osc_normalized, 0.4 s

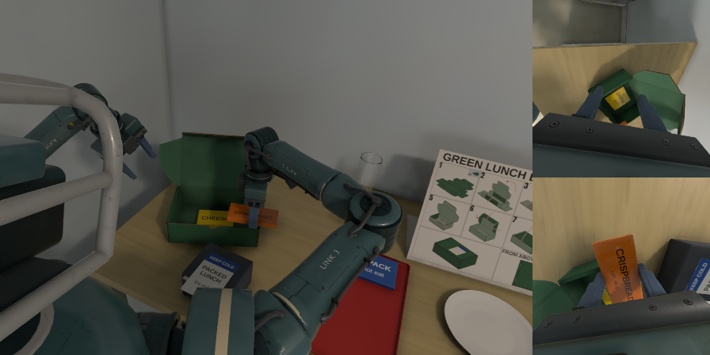R 513 -260 104, 0 0 -100, -99 12 0, 57. L 577 27 189, 30 -33 -90, 72 -54 44, 60. Base. Camera -162 -225 719, 80 -6 -59, -1 -100 9

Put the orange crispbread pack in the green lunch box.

[0.304, 0.523, -0.014, -0.012, -0.001, 0.180, 0.04, 0.000, 0.000, 0.000, 0.000, 0.000, 0.000, -0.09, 0.000, 0.000, 0.000]
